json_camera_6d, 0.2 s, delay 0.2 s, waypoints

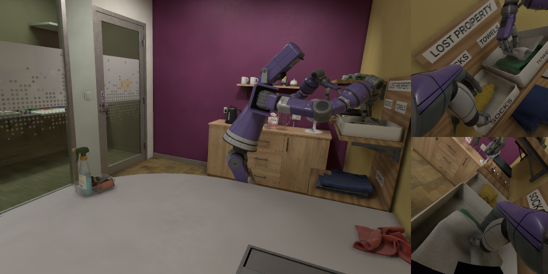R 896 -101 1398, 6 99 15, 38 -16 91, 1, tips 24 42 123, 18 61 126, 4 55 124, -13 52 122. L 867 -242 1675, 9 99 10, -71 0 70, 47, tips 15 -16 124, 21 -78 125, 4 -78 125, -12 -78 121. Base. Camera 617, 4 -97 -22
{"right": {"position": [0.896, -0.101, 1.398], "rotation": [-0.921, -0.005, 0.389, 0.384, -0.162, 0.909], "gripper": 0.001, "thumb": [0.024, 0.042, 0.123], "index": [0.018, 0.061, 0.126], "middle": [0.004, 0.055, 0.124], "ring": [-0.013, 0.052, 0.122]}, "left": {"position": [0.867, -0.242, 1.675], "rotation": [-0.699, 0.130, -0.703, -0.709, -0.005, 0.705], "gripper": 0.047, "thumb": [0.015, -0.016, 0.124], "index": [0.021, -0.078, 0.125], "middle": [0.004, -0.078, 0.125], "ring": [-0.012, -0.078, 0.121]}, "base": [0.000, 0.000, 0.000]}

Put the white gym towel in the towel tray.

{"right": {"position": [0.899, -0.092, 1.408], "rotation": [-0.923, -0.002, 0.385, 0.382, -0.123, 0.916], "gripper": 0.000, "thumb": [0.018, 0.060, 0.115], "index": [0.020, 0.045, 0.120], "middle": [0.004, 0.052, 0.122], "ring": [-0.013, 0.053, 0.122]}, "left": {"position": [0.867, -0.242, 1.675], "rotation": [-0.700, 0.137, -0.701, -0.708, -0.012, 0.706], "gripper": 0.047, "thumb": [0.015, -0.017, 0.124], "index": [0.021, -0.078, 0.125], "middle": [0.004, -0.078, 0.125], "ring": [-0.013, -0.079, 0.121]}, "base": [0.000, 0.000, 0.000]}
